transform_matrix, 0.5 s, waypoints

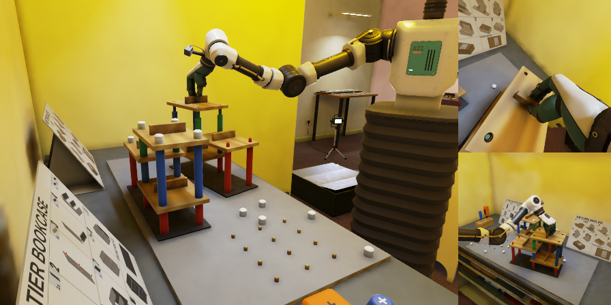R 437 -687 305, -1 -2 -100, -24 -97 3, 6, tips 14 35 124, 23 56 125, 5 55 125, -10 43 56, -22 42 51. Base. Camera 1311 93 450, -78 -55 -30, -58 81 1
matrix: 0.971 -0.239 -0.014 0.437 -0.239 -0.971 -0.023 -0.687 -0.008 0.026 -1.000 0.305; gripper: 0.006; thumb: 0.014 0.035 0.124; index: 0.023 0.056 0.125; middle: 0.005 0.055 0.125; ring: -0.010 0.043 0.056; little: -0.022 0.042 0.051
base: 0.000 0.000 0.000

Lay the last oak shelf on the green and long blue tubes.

matrix: 0.971 -0.238 -0.015 0.437 -0.238 -0.971 -0.024 -0.687 -0.009 0.027 -1.000 0.293; gripper: 0.000; thumb: 0.016 0.058 0.114; index: 0.021 0.043 0.120; middle: 0.005 0.044 0.119; ring: -0.011 0.043 0.055
